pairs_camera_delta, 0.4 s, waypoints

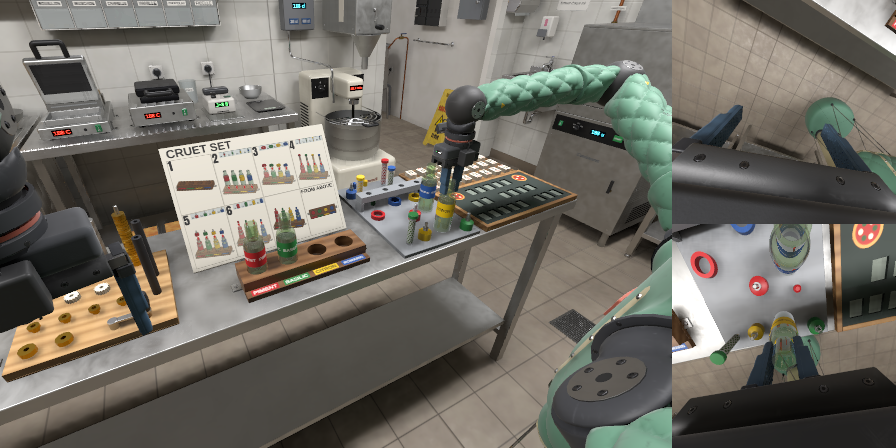R 296 -94 899, 0 84 54, 89 -25 39, 27. L -235 114 302, 0 84 54, 77 -35 54, 110. Base. Camera 1402, 0 -84 -54

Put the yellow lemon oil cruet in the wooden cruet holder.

R: position x=-24 y=-54 z=-46 rotation rx=+0.0 ry=+0.0 rz=+0.1 grip=-25 | L: position x=+1 y=+0 z=+0 rotation rx=+0.0 ry=+0.0 rz=+0.1 | base forward=+0 left=+0 turn_left=+0.0
